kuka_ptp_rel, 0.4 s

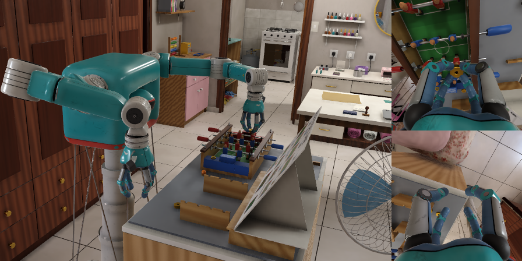R joints 57 114 -65 114 -74 75 47, 320 -529 167, 1 -1 -100, -85 52 -1, 45, tips 0 -29 123, 30 0 123, 0 29 123, -30 0 123. L joints 85 34 -67 73 -92 95 85, 537 125 152, 0 1 -100, 87 50 0, 19, tips 0 16 122, 16 0 122, 0 -16 123, -16 0 122. Torso joints 489. Base. Camera 701 -1417 675, -23 91 -33, 96 26 4

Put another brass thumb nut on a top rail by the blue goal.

R: GRIP(45.6)
L: PTP_REL {A1 -1.62, A2 4.96, A3 0.45, A4 -4.02, A5 0.06, A6 -0.22, A7 14.62}
L: GRIP(4.1)
